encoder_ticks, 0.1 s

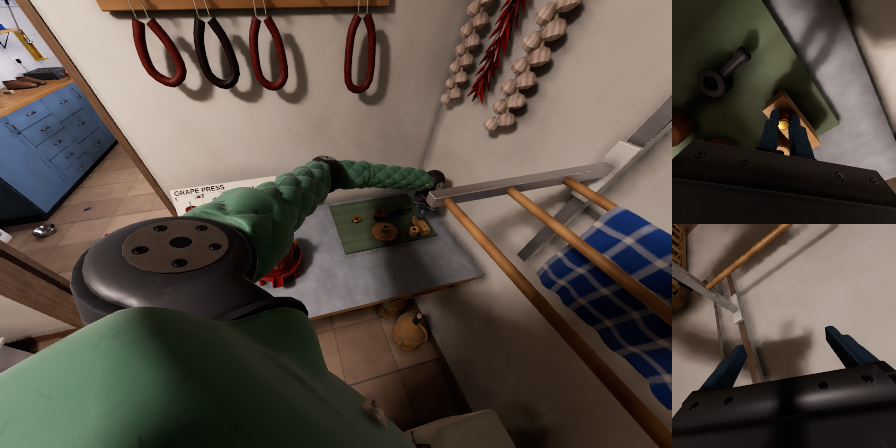R joints 59 143 -24 131 -66 69 -121, 335 -598 1637, 59 -32 -74, 67 71 23, 110. L joints 66 34 -83 60 -104 74 36, 948 332 861, 0 0 -100, 16 -99 0, 15. Torso joints 858. Base. Head 46 46. Camera 115 56 1618, 48 50 -72, 72 -70 0
2717,3680,1772,3540,1297,2829,670,110,2799,2435,1099,2730,863,2889,2459,15,858,0,0,2048,2568,2570

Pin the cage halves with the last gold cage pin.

2718,3680,1771,3540,1297,2829,670,110,2807,2442,1101,2745,865,2901,2466,1,858,0,0,2048,2568,2570
